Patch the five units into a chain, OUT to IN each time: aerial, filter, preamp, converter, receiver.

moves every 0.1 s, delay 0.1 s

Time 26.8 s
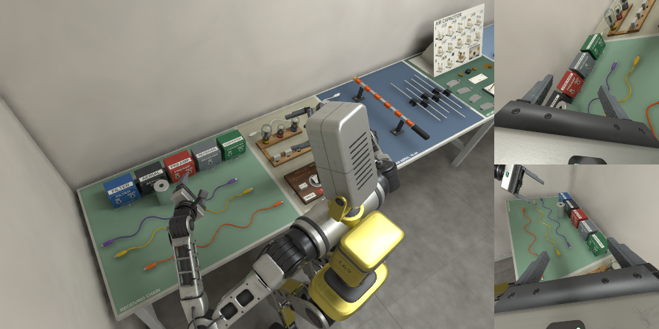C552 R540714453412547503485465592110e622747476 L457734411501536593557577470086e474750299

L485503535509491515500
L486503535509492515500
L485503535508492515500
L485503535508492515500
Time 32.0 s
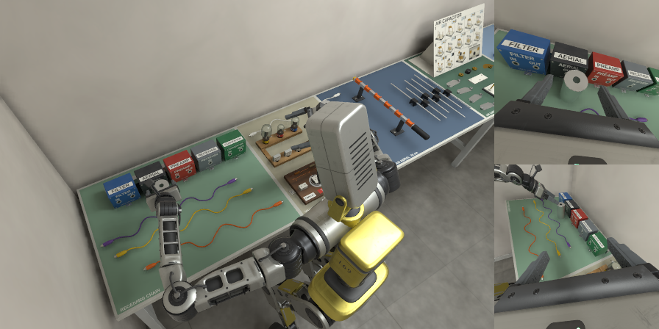C552 R540714453412547503485465592110e622747476 L423757420465555576589494545086e461722308

L506507495497497502500
L502502499499499501500
L500501500
hold
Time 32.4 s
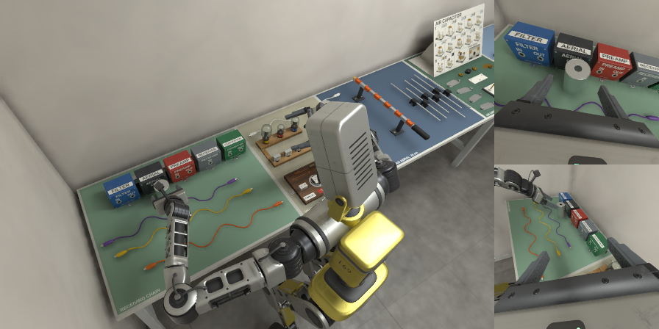C552 R540714453412547503485465592110e622747476 L425760417459557571586500550086e462723307

hold
L498503504
L495507509
L492511513
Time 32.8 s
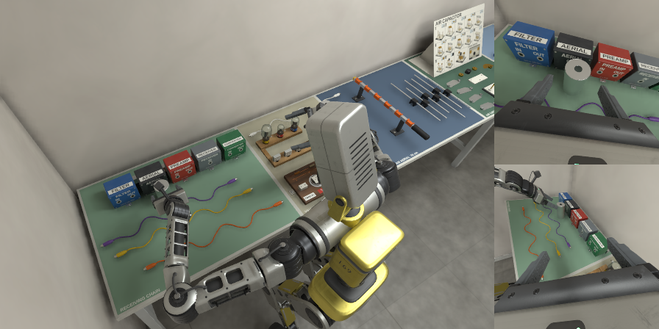C552 R540714452412547503485465592110e622747476 L425761418459557571586500550086e461723308

L490513517
L489515519499500500500
L489516519
L490514517
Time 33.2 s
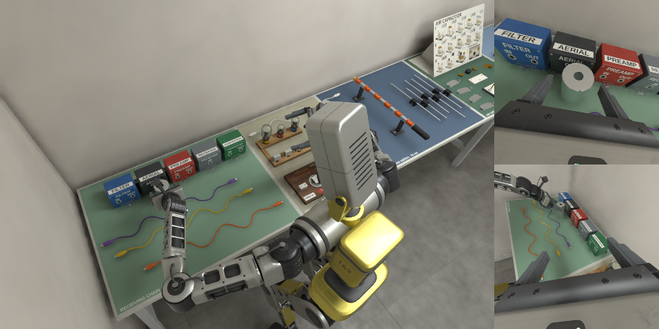C552 R540714453412547503485465592110e622747476 L420767426459558571586500550086e459727316

L492512514
L493509511
L495507508
L498504505
